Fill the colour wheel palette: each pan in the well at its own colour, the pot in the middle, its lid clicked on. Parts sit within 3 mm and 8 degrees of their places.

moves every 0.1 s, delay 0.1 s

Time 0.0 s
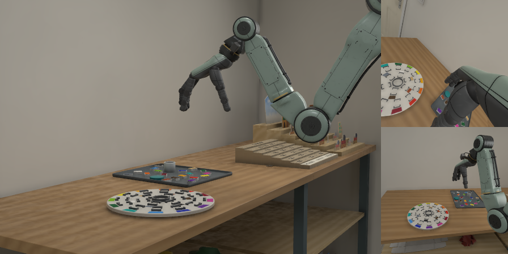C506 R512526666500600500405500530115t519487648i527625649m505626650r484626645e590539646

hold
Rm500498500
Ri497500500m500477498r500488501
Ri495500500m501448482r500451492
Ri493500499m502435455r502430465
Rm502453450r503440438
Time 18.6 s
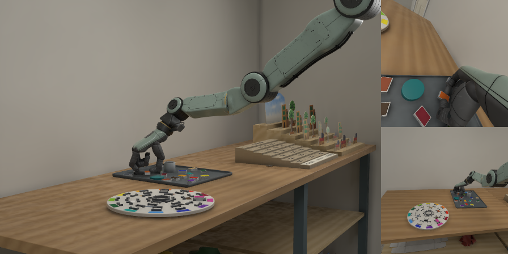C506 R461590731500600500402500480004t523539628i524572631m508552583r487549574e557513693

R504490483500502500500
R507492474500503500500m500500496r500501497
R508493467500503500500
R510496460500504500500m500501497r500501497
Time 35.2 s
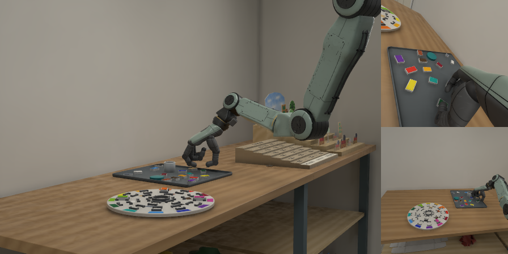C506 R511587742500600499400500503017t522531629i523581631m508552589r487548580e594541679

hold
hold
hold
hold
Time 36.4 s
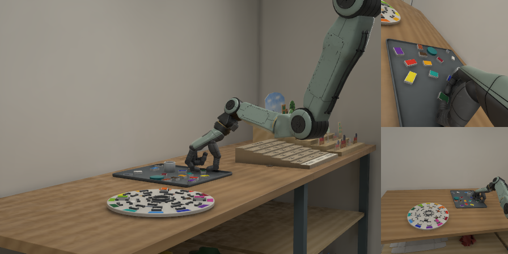C506 R511592744500600500400500503010t522535628i524575630m508552589r487548579e594541681

R500502500t500501500i500499500m499500500
Rt500501500i500501500m499500500r500499500
Rt500501500r500499500
hold
Rt500501500i500498500
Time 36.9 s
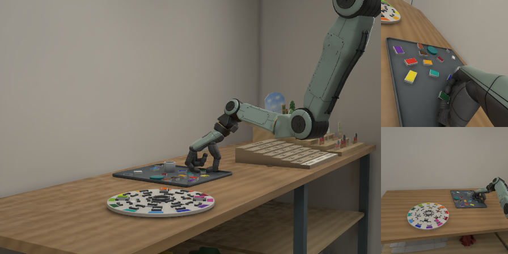C506 R511592744500600500400500503009t522536629i524576630m507552589r487548580e594541681

Rt500505500i500495500
hold
Ri501495500
Rt500500499i500498499
Rt500502498i500497498m501500497r500501497
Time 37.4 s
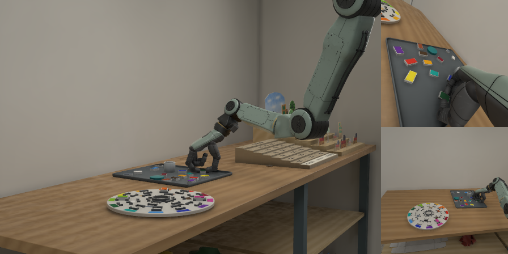C506 R511592744500600500400500503005t522538629i524573631m507552589r487548580e594541681

Rt501504497i501495497m501500496r500500496
R500498500
R500496500t501506498i501494498m500500496r500500497
R500494500m500500496r500500497
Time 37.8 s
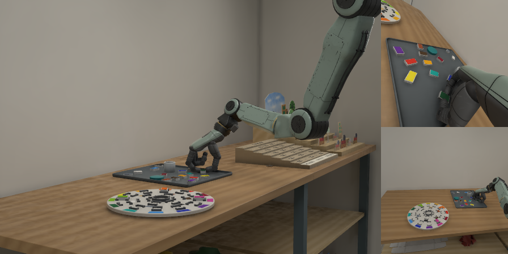C506 R511592744500600500400500503005t523539628i524572630m508552585r487548575e594541681

R499492499m500500496r500500497
R496491491500502500500m500500496r500501497
R492491482500504500500m500500496r500501497
R488493471500507500500
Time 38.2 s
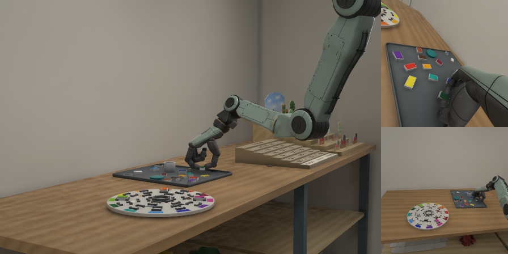C506 R510588742500600500400500505004t523539628i524572631m508552580r487549572e594541680

R484494463500509500500m500501497r500501497
R482496457500510500500
R480496453500511500500
R479497452500511500500i501494497m500501499r500502498
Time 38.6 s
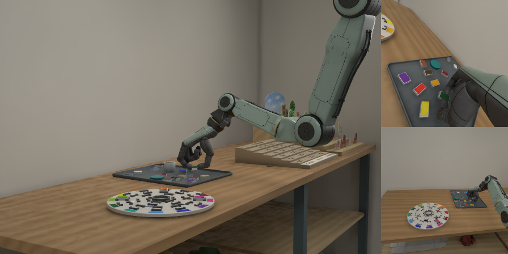C506 R503586725500600500402500519005t523539628i524572631m508553577r486550569e596545669

R479498452500511500500
R480499452500512501500
R480499452500512501500
R479498452499511500500
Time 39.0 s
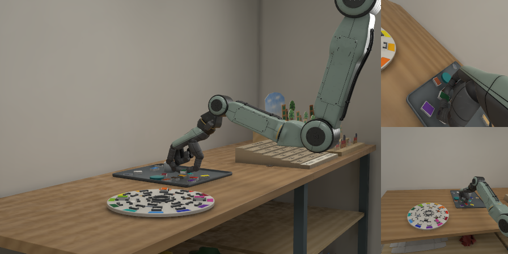C506 R494585703500600501407500537005t523539628i524572631m508554576r486552567e598548658

R479499451499511500500
R479500451499512500500
R479500452499512500500
R479499452500511500500
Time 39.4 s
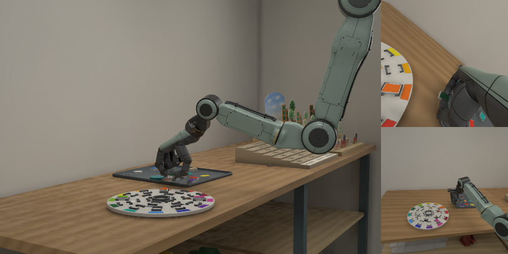C506 R485585681500600500415500553005t523539628i524572631m508554576r486552567e596548652

R479500452500511500500
R479500452499512500500
R479500452499512501500
R479500452500512500500
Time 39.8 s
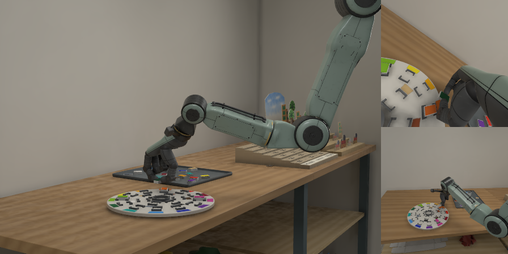C506 R476585660500600500426500567005t523539628i524572631m508554576r486552567e587545646

R480500451500511500500
R479500452500511500500
R479501452499512500500
R480501453499511500500
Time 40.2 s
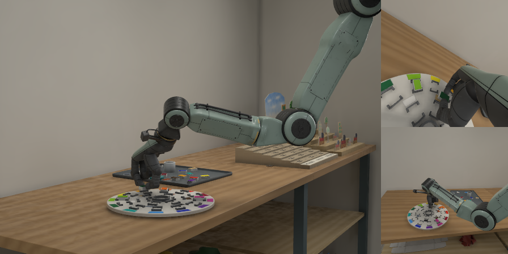C506 R467585638500600501439499579005t523539628i524572631m508554576r486552567e575539636

R481502455500510500500
R483501461500509500500
R486501468499508500500
R491502477499506500500
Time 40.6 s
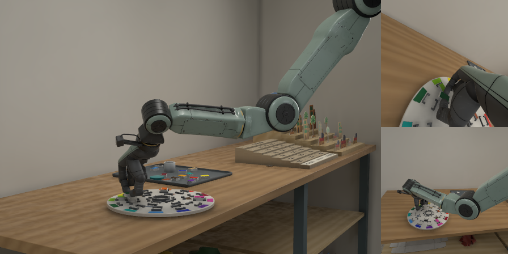C506 R459586618500600500454500589005t523539628i524572631m508554576r486552567e557525622

R494502485500504500500
R497502493
hold
hold
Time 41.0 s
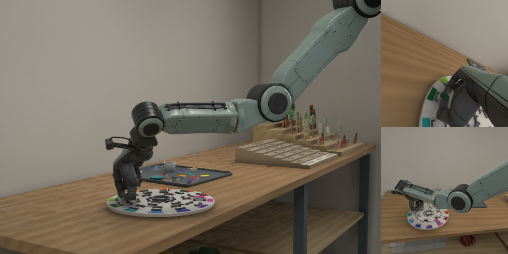C506 R457587614500600501457499590005t523539628i524572631m508554576r486552567e554521619

hold
R500502500500498500500
R500503499
R501504500500499500500
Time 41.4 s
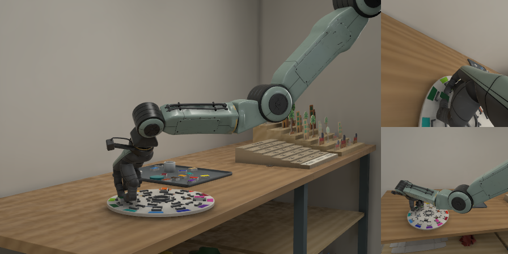C506 R457588614500600501455499589005t523539628i524572631m508554576r486552567e554522619

R501504500
R500504500
R499503500
R500502500
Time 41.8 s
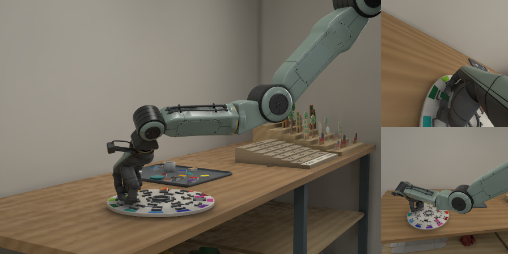C506 R457589614500600501455499589005t523539628i524572631m508554576r486552567e554522619

hold
hold
hold
Rt500502499i501497498
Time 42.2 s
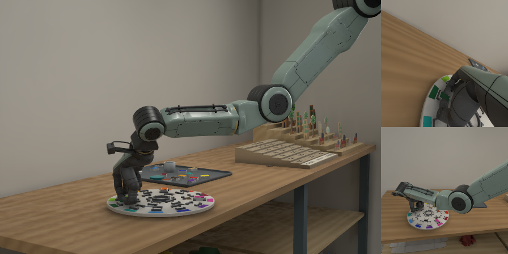C506 R457590614500600501455500589005t523539628i524572631m508554576r486552567e554522619

Rt500500499i500499500
Rt500499500i500501500
Rt500499500
Rt500499500i500501500
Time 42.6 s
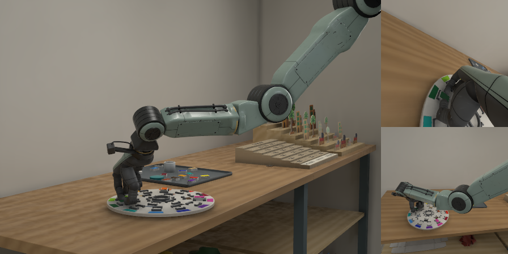C506 R457590614500600501455500589007t523538628i524573631m508554576r486552567e554522619

Rt500498500i500501500
Ri500502500
Rt500499500
R500499500t500501500
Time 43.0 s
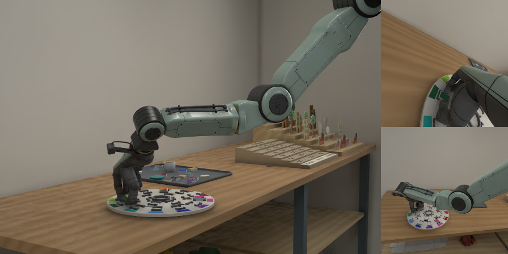C506 R457590614500600501455500589010t522536628i524575631m508554576r486552567e554522619

R500498500m500499506r500498505
R500495500m500500507r500496508
R500491500m500500507r500497509
R502490505m500500507r500499507
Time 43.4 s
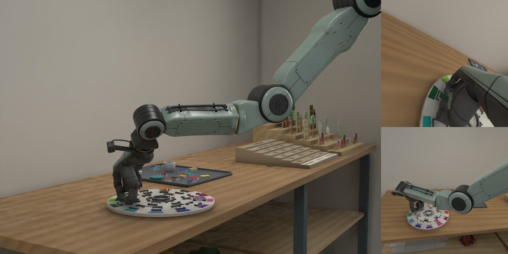C506 R457588614500600501455500589009t522537628i524576631m508554582r487549573e554522619

R505491514501499500500m500499506r500500505
R508493524m500499505
R511495534500499500500
R513497541
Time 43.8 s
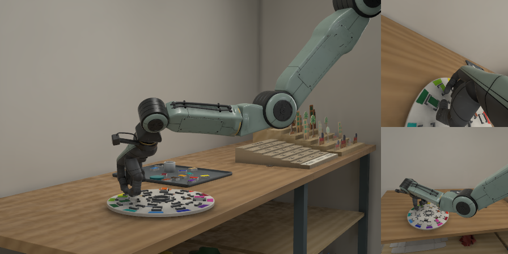C506 R460584621500600501454499589008t522537628i524576631m508553589r487548579e558526623

R515498546500499500500
R516498548500499500500
R517499548500499500500
R517499549500499500500
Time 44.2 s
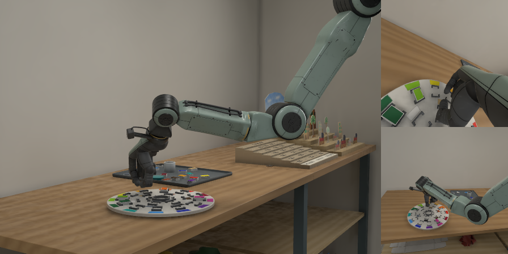C506 R466583642500600500452499588008t522537628i524576631m508552589r487548579e567535633

R516500549501499500500
R516500549501498500500
R516500548
R516500548500499500500
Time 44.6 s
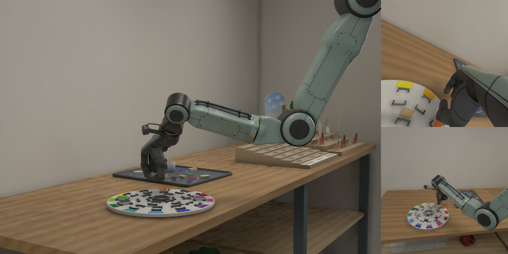C506 R473583664500600501450499587008t522537628i524576631m508552589r487548579e576541642

R516501549
R516501549500499500500
R516501548
R516501549501499500500
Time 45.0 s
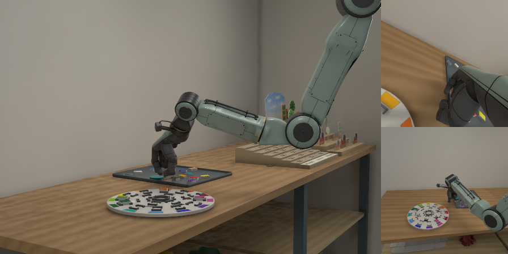C506 R480583685500600500449500586008t522537628i524576631m508552589r487548579e582543650

R516501549501499500500
R517502548501499500500
R516501548501499500500
R516501549500499500500
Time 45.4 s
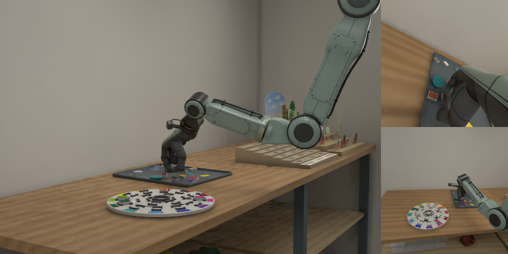C506 R488584710500600500447500585008t522537628i524576631m508552589r487548579e587544658

R516502549500499500500
R516502549501499500500
R516502549501499500500
R516502547500499500500
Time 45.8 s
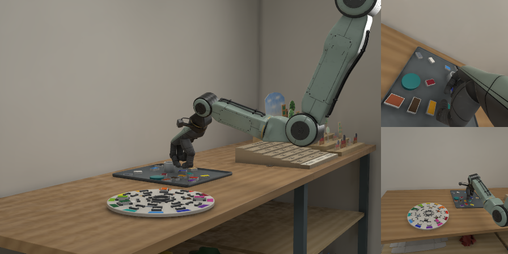C506 R494585729500600500445500584008t522537628i524576631m508552589r487548579e588544664

R516503546500499501500
R514503542501499501500
R512503535501499500500
R509502527
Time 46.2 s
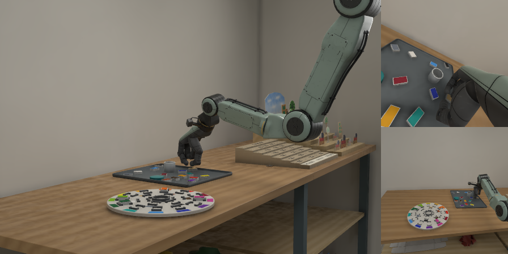C506 R501586751500600500444500583008t522537628i524576631m508553589r487548579e587541674

R506503519
R503502511
R502501504
hold
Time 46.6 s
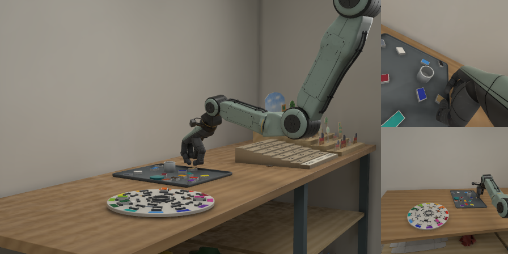C506 R503587756500600500444500583008t522537628i524576631m508553589r487548579e587540677

hold
hold
R500504500500499500500
R500509501
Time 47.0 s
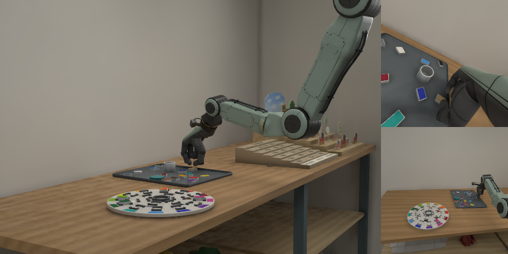C506 R503588756500600500443500582008t522537628i524576631m508553589r487548579e587540676

R500510501
R499508500
R500506500
R500504500
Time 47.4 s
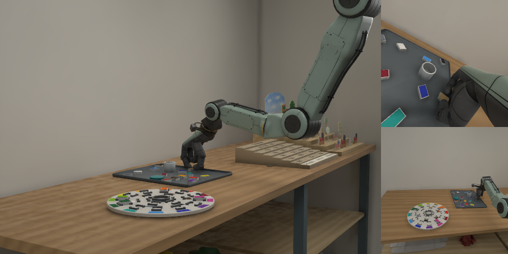C506 R503592756500600500443500582008t522537628i524576631m508553589r487548579e587540676

hold
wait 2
Rt500503501i500496500
Rt500504501i501495500
Rt500504500i501494499
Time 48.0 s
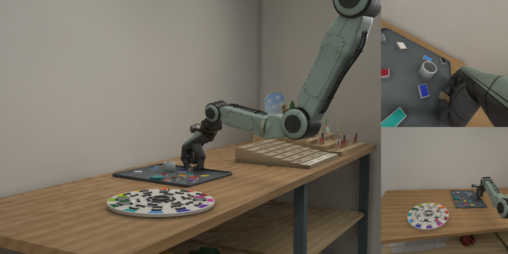C506 R503592757500600500443500582007t523537628i524575631m508553589r487548579e587540676

Rt500500499i500499499
Rt500502498i500497498m500500498r500500498
Rt501504497i501495497m500499496r500500496
hold
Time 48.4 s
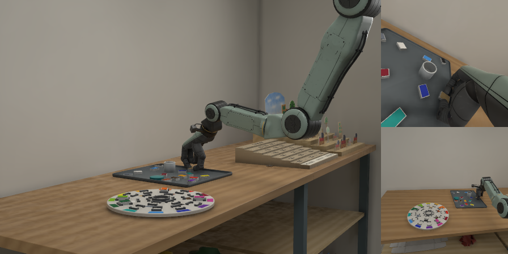C506 R503592756500600500443500582005t522538629i524573631m508553589r487548579e587540676

R500498500t501506498i501494498m500500496r500500496
R500495500m500500496r500500497
R500492500m500500496r500500497
R499490495500498500500m500500496r500501497
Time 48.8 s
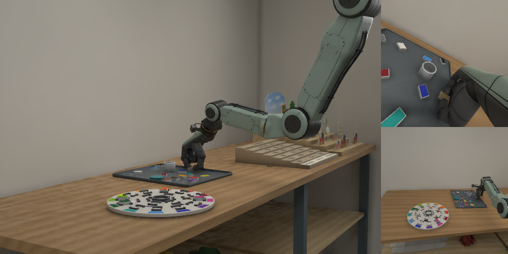C506 R503591756500600500443500582004t523539628i524572631m508552583r487549573e587540676

R496490487500495500500m500500496r500501497
R494492478500491500500
R492494470500488500500m500501497r500501497
R490496463500485500500
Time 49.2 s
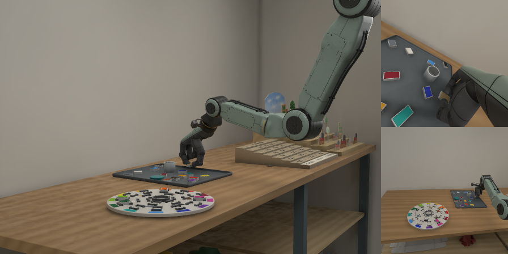C506 R501587751500600500437500577004t523539628i524572631m508552579r487550570e588541674

R488496458499483500500
R488497456499482500500m500501498r500502499
R488498455500482500500
R488499455499482500500
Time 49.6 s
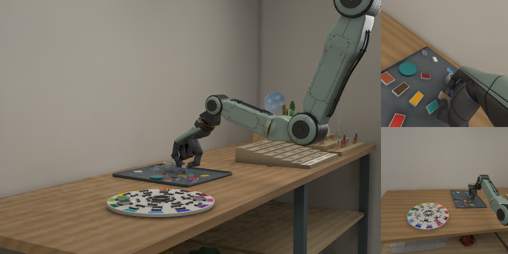C506 R496585733500600501420499559005t523539628i524572631m508553577r486551568e591544668

R487498456499482500500
R487498456499482500500
R488499455499482500500
R488499455499482500500
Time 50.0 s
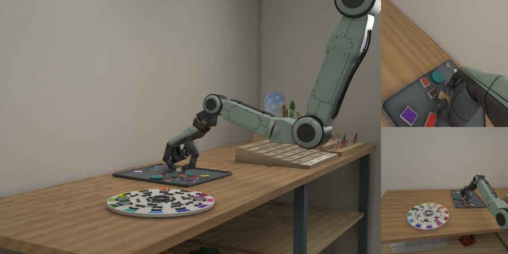C506 R491585713500600501406500535005t523539628i524572631m508554575r486552568e593546663

R488499456499482500500
R488500456499482500500
R487501456499482500500
R487501455499482500500
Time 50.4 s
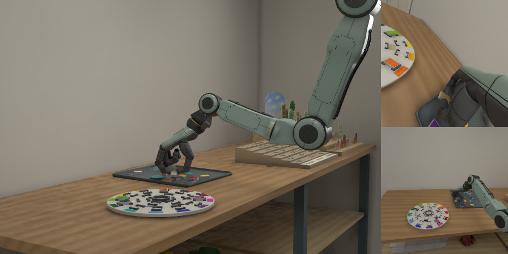C506 R486584693500600501400500508005t523539628i524572631m508554575r486552568e592546659

R488500455499482500500
R488500456499482500500
R487500456499482501500
R487500456499482500500
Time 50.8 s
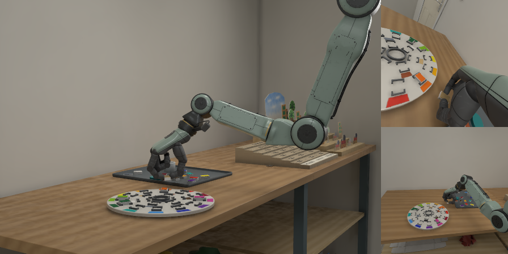C506 R481585673500600501402500480005t523539628i524572631m508554575r486552568e589545657

R488501456499482500500
R488501457499482500500
R488502458500483500500
R489502461500485501500
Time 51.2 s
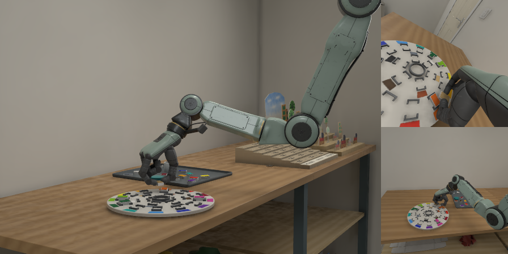C506 R476585654500600500411500454005t523539628i524572631m508554575r486552568e583543654

R491502467499487500500
R493502475499490500500
R495502482499493500500
R497502490499496500500
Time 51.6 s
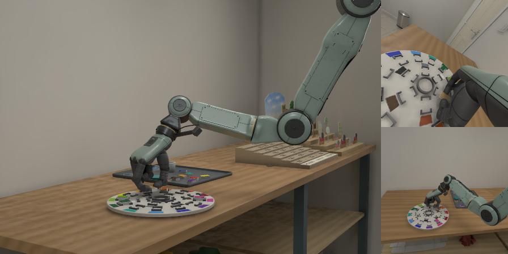C506 R471586638500600501423501436005t523539628i524572631m508554575r486552568e576540651

R499501496
hold
hold
hold
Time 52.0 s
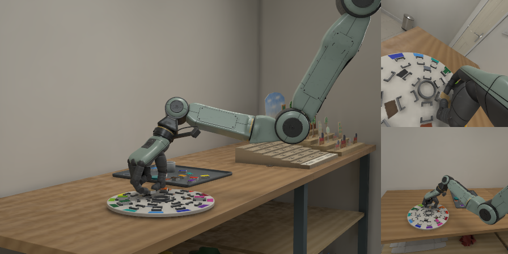C506 R471587636500600500425500434005t523539628i524572631m508554575r486552568e575540650

R501501500500499500500
R501502499500498500500
R501503499
R500503500
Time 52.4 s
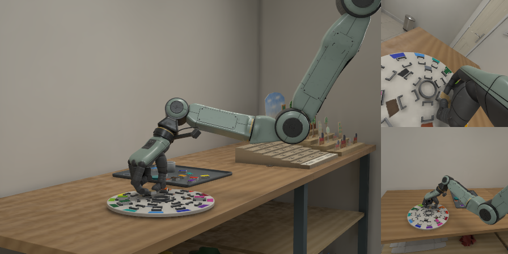C506 R471588636500600500426500433005t523539628i524572631m508554575r486552568e575540651

R500504500
R500504500
hold
hold
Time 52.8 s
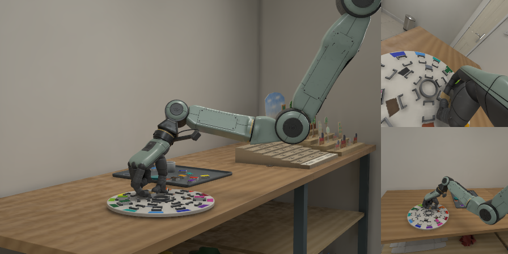C506 R471589635500600500426500433006t522538628i524573631m508554575r486552568e575540651

Rt500504499i500496498
Rt500501499i500498499
Rt500499500i500501500
hold
Rt500499500i500501500
Rt500499500i500501500
Rt500498500i500502500
Rt501498500
hold
R500498500t500500501m500499506r500498505
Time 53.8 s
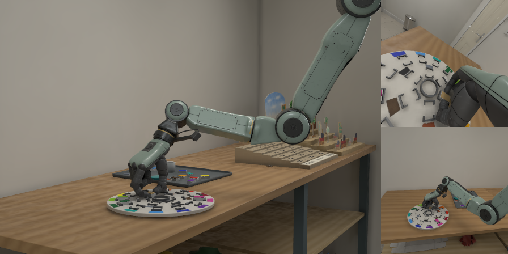C506 R471589635500600500426500433010t523536628i524575631m508554575r486552568e575540650

R500496500m500498508r500499506
R500493500t499501500m500498509r500499506
R500490502m500500507r500499506
R500490509500502500500m500501506r500498505
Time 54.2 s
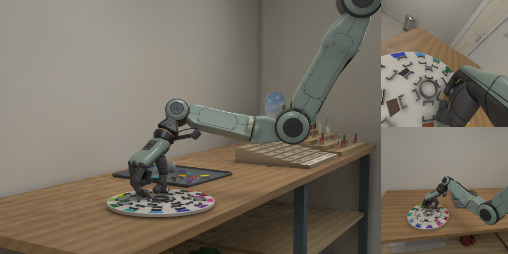C506 R471588635500600500426500433009t523536629i524576631m508552583r487551573e575540651

R501491519500505500500r500498505
R502493530499508499500
R503495538498509499500i500500499
R503497545498511499500
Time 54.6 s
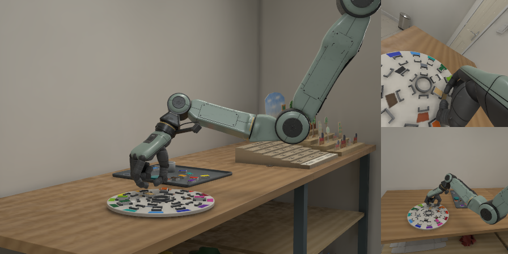C506 R472583646501600499420500440008t522537628i524576631m508553589r487548580e576540654

R503499550499513499500
R503499551499513499500
R503500551498513499500
R504501551498513499500
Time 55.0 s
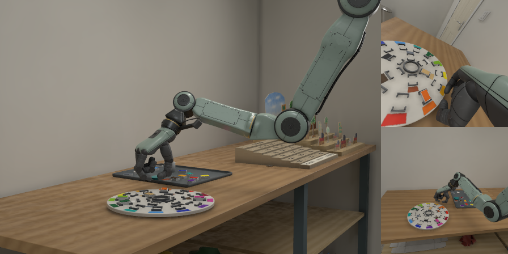C506 R473583665501600496411499454008t522537628i524576630m508553589r487548580e577540660

R504502551499513499500m499500501
R503502551499513499500
R503502551499513499500
R504502551499513499500
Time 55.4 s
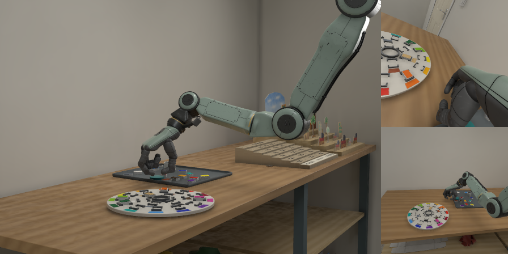C506 R474584690502600492403500475008t522537628i524576630m508553590r487548580e577538669

R504503551499513500500
R503503550499512500500
R504504547499511500500
R503504540499510500500
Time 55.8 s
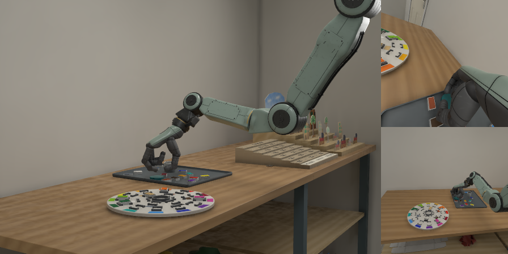C506 R476585712501599489400500494008t522537628i524576630m507553590r487548580e576534678

R503505532499509500500
R502504524500507500500
R501504515500504500500
R500502507
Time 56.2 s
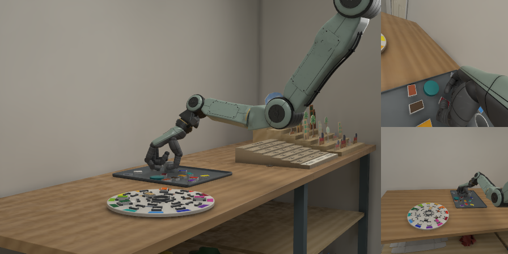C506 R477587725499599487400500505008t522537628i524576630m507553590r487548580e575532682

hold
R500500500
hold
R500501500
R500504500
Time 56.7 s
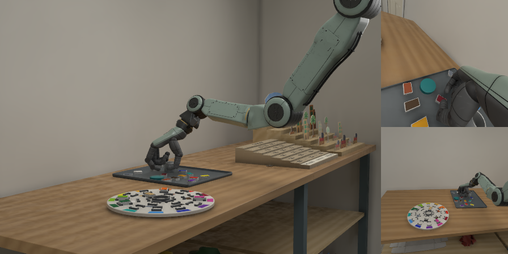C506 R477587727499599487400500507008t522537628i524576630m507553590r487548580e574532683

R500508500
R500510500
R500509500
R500506500
